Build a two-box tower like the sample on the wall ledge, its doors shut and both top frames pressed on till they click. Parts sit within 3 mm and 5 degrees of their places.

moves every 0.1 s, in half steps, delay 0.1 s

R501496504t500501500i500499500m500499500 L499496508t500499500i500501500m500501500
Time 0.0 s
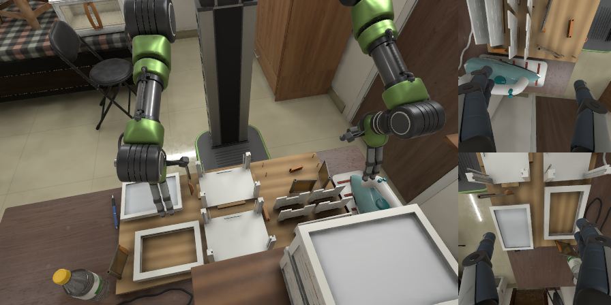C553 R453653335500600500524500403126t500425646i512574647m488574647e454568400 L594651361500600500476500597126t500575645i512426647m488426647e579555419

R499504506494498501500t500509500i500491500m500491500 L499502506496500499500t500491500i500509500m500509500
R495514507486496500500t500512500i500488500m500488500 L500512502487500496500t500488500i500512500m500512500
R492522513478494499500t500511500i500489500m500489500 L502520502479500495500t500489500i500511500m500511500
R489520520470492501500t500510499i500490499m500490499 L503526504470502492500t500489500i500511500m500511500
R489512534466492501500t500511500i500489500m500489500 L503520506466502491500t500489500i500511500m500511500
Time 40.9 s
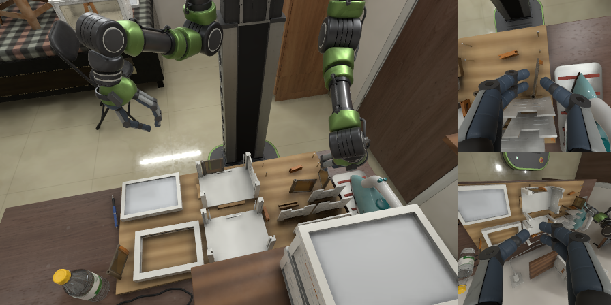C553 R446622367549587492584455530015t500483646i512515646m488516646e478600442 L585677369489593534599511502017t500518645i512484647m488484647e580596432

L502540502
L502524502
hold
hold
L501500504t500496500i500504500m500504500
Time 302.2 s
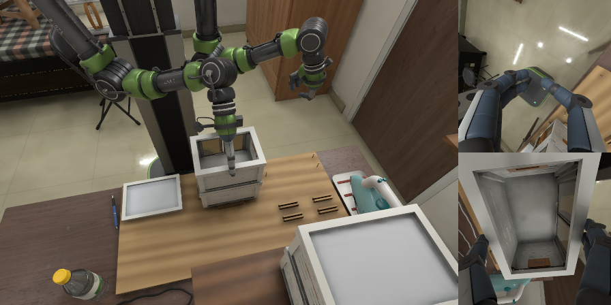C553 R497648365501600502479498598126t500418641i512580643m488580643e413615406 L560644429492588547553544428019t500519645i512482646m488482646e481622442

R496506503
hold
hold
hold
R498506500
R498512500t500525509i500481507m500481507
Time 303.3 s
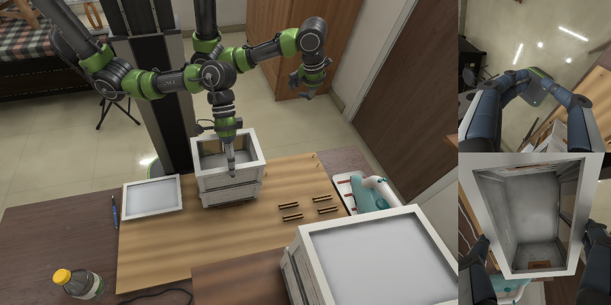C553 R497650365502600501479499598126t500420641i512581642m488581643e413615406 L560644429492588547553544427019t500519645i512482646m488482646e481622442

hold
hold
Rt500540509i500466509m500466509
R496526503
R496516503
R496510503
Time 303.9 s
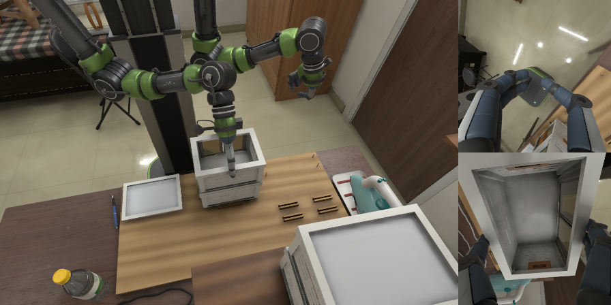C553 R497650365502600501479499598126t500420641i512581642m488581642e413615406 L560644429492588547553544427019t500519645i512482646m488482646e481622442

R496504503
R496498503
R496496503
R496494503
hold
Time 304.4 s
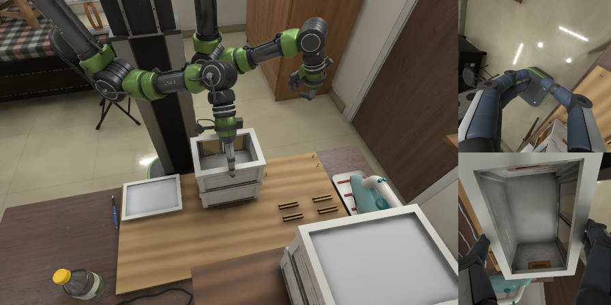C553 R497649365500600501479499598126t500420641i512580643m488580643e413615406 L560644429492588547553544428019t500519645i512482646m488482646e481622442

hold
R498494502
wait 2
R498498502
R498502502t500529509i500476508m500476508
Rt500509504i500492503m500492503
Rt500499500i500501500m500501500
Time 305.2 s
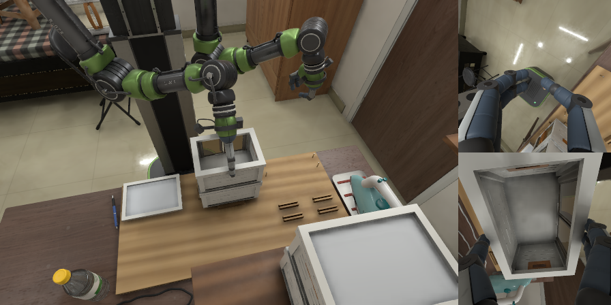C553 R497649365500600501479499598126t500419641i512580643m488580643e413615406 L560644429492588547553544428019t500519645i512482646m488482646e481622442

Rt500499500i500502499m500502499
Rt500498500i500503498m500503498
Rt500497499i500504497m500504497
Rt500490493i500510492m500510492
Rt500493495i500508494m500508494
Rt500497498i500503498m500503498
Rt500502501i500498502m500497502
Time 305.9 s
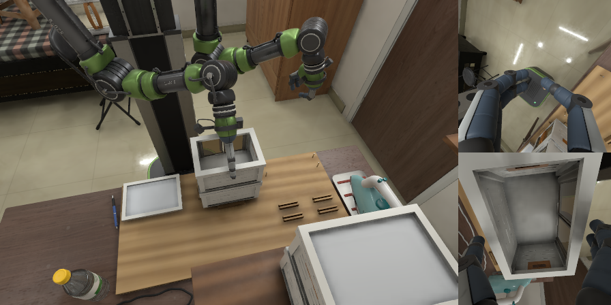C553 R497649365500600502479499598126t500409636i512590636m488590636e413615406 L560644429492588547553544428019t500519645i512482646m488482646e481622442

Ri500496503m500496503
Rt500502501
R498494502t500499499i500501500m500501500
R498472502
R492450499i500501499
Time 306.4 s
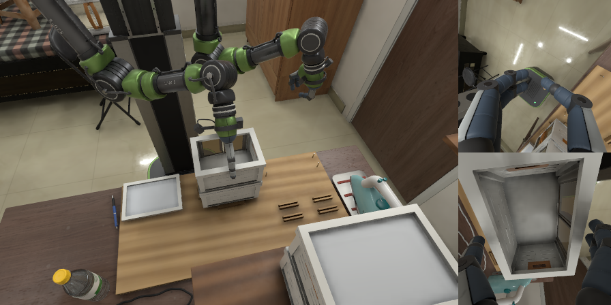C553 R497649365500600502479499598126t500411637i512588638m488587638e413615406 L560644429492588547553544428019t500519645i512482646m488482646e481622442

R465450485
R433468470502500502500
R404492458
R388510455
R380518458
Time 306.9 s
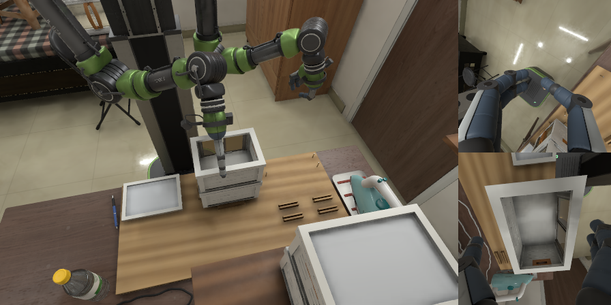C553 R488642360500600502479498598126t500410636i512588637m488589637e408616405 L560644429492588547553544428019t500519645i512482646m488482646e481622442

R377518464
R374514473500500502500
R373512479
R373508487
R372504494
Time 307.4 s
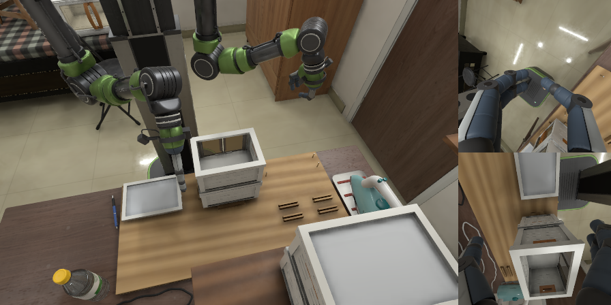C553 R461645352500600503479497598126t500410636i512589637m488589637e389621410 L560644429492588547553544428019t500519645i512482646m488482646e481622442

R370506500498500500500
R377514503
R403546501496502501500
R434580494496504501500
R466610491
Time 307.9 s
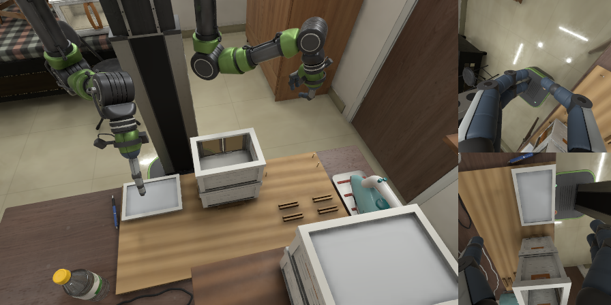C553 R434649351500600502480498598126t500410636i512589637m488589637e372622423 L560644429492588547553544428019t500519645i512482646m488482646e481622442

R487622492498502502500
R497626496
R497626505
R494618511500498498500
R490606516
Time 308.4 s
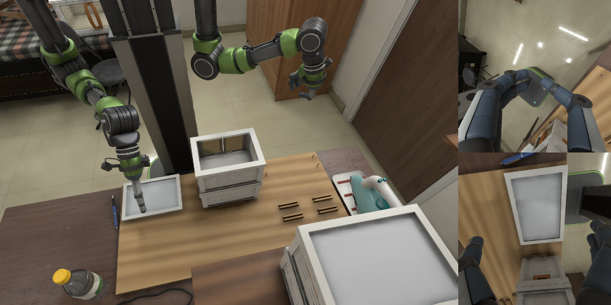C553 R430672349499600501481498598126t500410636i512589637m488589637e367621428 L560644429492588547553544428019t500519645i512482646m488482646e481622442

R490582516
R492560513
R496536511
R497522509500498500500
R497512505
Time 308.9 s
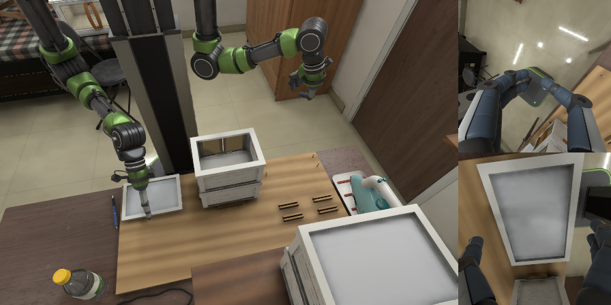C553 R428693352500600501480499598126t500410636i512589637m488589637e366620429 L560644429492588547553544428019t500519645i512482646m488482646e481622442

hold
hold
hold
R500498502
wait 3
R500516500
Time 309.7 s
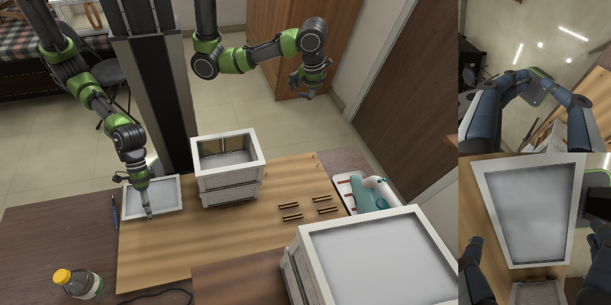C553 R428695353499600502479498598126t500410636i512589637m488589637e366620429 L560644429492588547553544428019t500519645i512482646m488482646e481622442

R500532500502500498500
R500538500
R500532500
R500518502500500500500
R500508502
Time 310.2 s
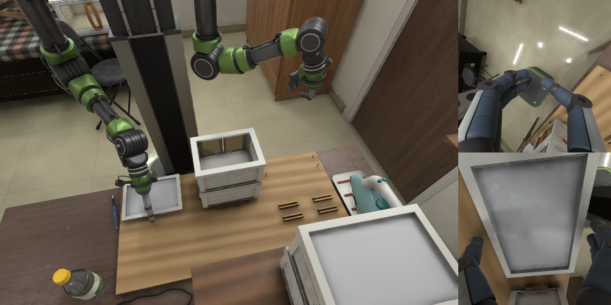C553 R429701353500600503479498598126t500410636i512589637m488589637e367621428 L560644429492588547553544428019t500519645i512482646m488482646e481622442

hold
Rt500503503i500497503m500494504
Rt500511508i500489508m500486509
Rt500512508i500488508
Rt500514507i500486507m500488506
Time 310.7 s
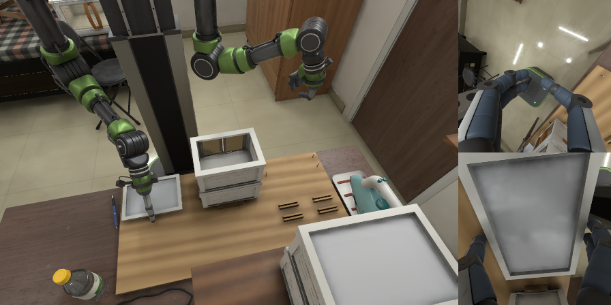C553 R429701353500600502479498598126t500415640i512584641m488582642e368621428 L560644429492588547553544428019t500519645i512482646m488482646e481622442

Rt500503501i500499500m500497501
Rt500508503i500495501m500493502
Rt500513505i500491503m500489504
R498500500t500514506m500488505
hold
R498498500m500488505
R498496502i500490504
hold
R500496500
R500496500
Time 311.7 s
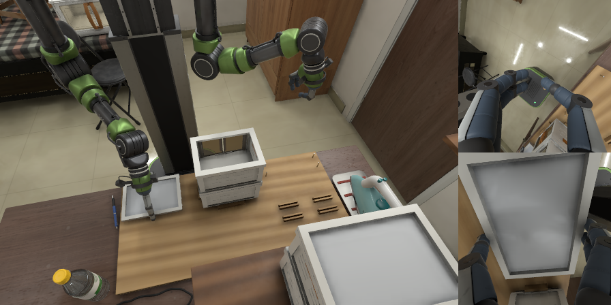C553 R429701353500600502479498598126t500419642i512581642m488581643e367621428 L560644429492588547553544428019t500519645i512482646m488482646e481622442

hold
hold
R501470496
R503438491498502500500
R506404487
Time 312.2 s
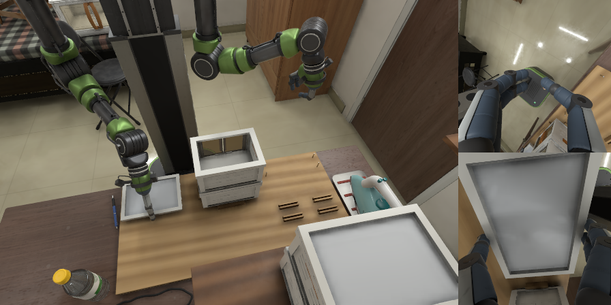C553 R429698352500600502479498598126t500419642i512581642m488581643e367621428 L560644429492588547553544428019t500519645i512482646m488482646e481622442

R508386485498502502500
R506376487
R503372493
R500370502
R499370506
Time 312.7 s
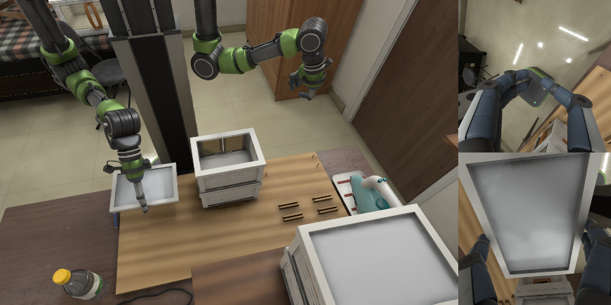C553 R430673349499600501481499598126t500419642i512581642m488581643e367621428 L560644429492588547553544428019t500519645i512482646m488482646e481622442

R510374511502498500500t500511505m500487505
R528382514
R559400513502496502500
R587420511
R607438512500496502500
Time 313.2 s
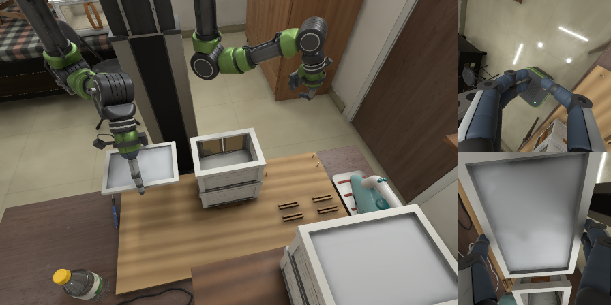C553 R435649351499600502479498598126t500418642i512580642m488580643e372622423 L560644429492588547553544428019t500519645i512482646m488482646e481622442

R616446515500498502500
R615446523
R612444531
R607442540
R602440547
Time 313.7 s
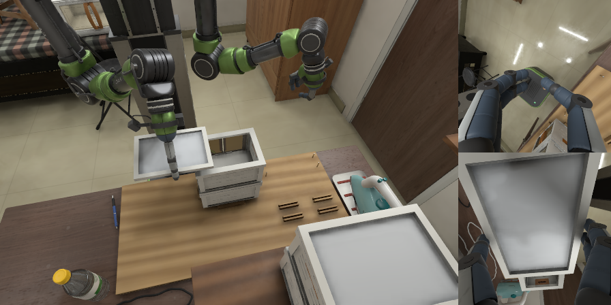C553 R462635356497600502478498598126t500418641i512580642m488580643e391621409 L560644429492588547553544428019t500519645i512482646m488482646e481622442

R599438552
R594436558
R591438565501502496500
R585448568
R575490563
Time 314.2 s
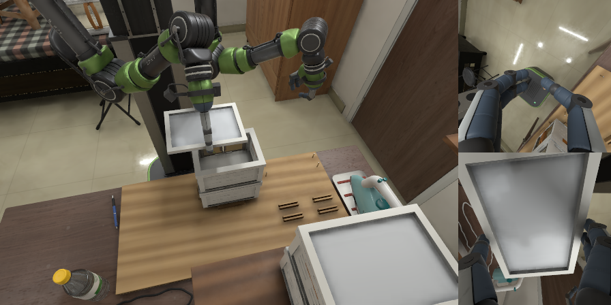C553 R484621368499600502478498598126t500418641i512580642m488580643e412615406 L560644429492588547553544428019t500519645i512482646m488482646e481622442

R559538552500502498500
R533578533
R513592516
R497582507
R495562505
